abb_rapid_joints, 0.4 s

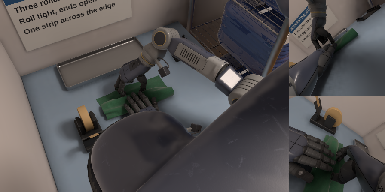R joints -10 40 -12 54 41 -72 -60, 548 42 866, -1 3 -100, 26 97 3, 43, tips 15 18 124, 24 76 125, 6 76 125, -10 40 66, -21 39 59. L joints -24 -9 -16 87 -66 -40 77, 446 36 812, 45 0 -89, -89 0 -45, 28, tips 55 -104 74, 27 -143 97, 5 -152 104, -18 -144 98, -40 -123 85. Torso joints 660. Base. Camera -54 265 1643, 57 -25 -78, -44 -90 -3
T_ROB_R: MoveAbsJ [-10.3,39.6,-12.1,53.5,40.7,-71.8,-59.5], vmax, fine, tool0;
T_ROB_R: g_MoveTo 42.7;
T_ROB_R: Set_thumb [15.2,18.0,124.2];
T_ROB_R: Set_index [23.6,75.7,125.3];
T_ROB_R: Set_middle [6.2,75.7,125.1];
T_ROB_R: Set_ring [-9.8,40.1,66.5];
T_ROB_R: Set_little [-21.4,38.8,59.5];
T_ROB_L: MoveAbsJ [-23.8,-9.0,-15.8,86.8,-66.1,-39.9,77.1], vmax, fine, tool0;
T_ROB_L: g_MoveTo 28.4;
T_ROB_L: Set_thumb [55.3,-104.1,74.4];
T_ROB_L: Set_index [26.6,-143.3,96.6];
T_ROB_L: Set_middle [4.8,-151.7,104.4];
T_ROB_L: Set_ring [-17.7,-144.5,97.7];
T_ROB_L: Set_little [-40.1,-123.0,84.8];
Set_torso [660.0];
Set_base [0.0,0.0,0.0];

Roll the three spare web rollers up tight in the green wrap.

T_ROB_R: MoveAbsJ [-10.3,39.3,-12.0,53.2,41.0,-71.5,-60.1], vmax, fine, tool0;
T_ROB_R: Set_thumb [15.0,18.2,124.4];
T_ROB_R: Set_index [23.7,75.8,125.3];
T_ROB_R: Set_middle [6.3,75.5,125.1];
T_ROB_R: Set_ring [-9.8,40.2,66.6];
T_ROB_R: Set_little [-21.5,39.4,59.3];
T_ROB_L: MoveAbsJ [-23.7,-8.9,-15.7,86.8,-64.6,-40.1,75.9], vmax, fine, tool0;
T_ROB_L: g_MoveTo 29.2;
T_ROB_L: Set_thumb [55.2,-104.2,74.3];
T_ROB_L: Set_index [26.7,-143.2,97.1];
T_ROB_L: Set_middle [4.8,-152.8,101.3];
T_ROB_L: Set_ring [-17.8,-144.8,97.4];
T_ROB_L: Set_little [-40.0,-122.3,85.7];
Set_base [-0.1,-0.1,0.0];
